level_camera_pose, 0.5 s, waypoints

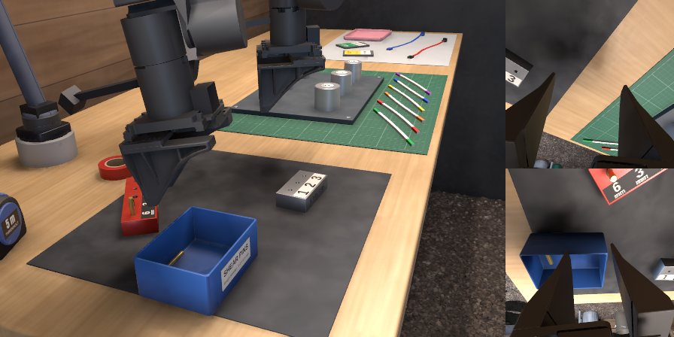R -119 255 522, 16 99 -3, 20 -1 98, 46. L 10 229 792, 3 100 -1, -1 1 100, 75. Camera 1190, -1 41 91, 100 3 0
R470564381516599497520499598046 L503557448503600499499501600075

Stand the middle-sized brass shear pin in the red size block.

R477565369502600499541500591046 L503557448502600499499501600075
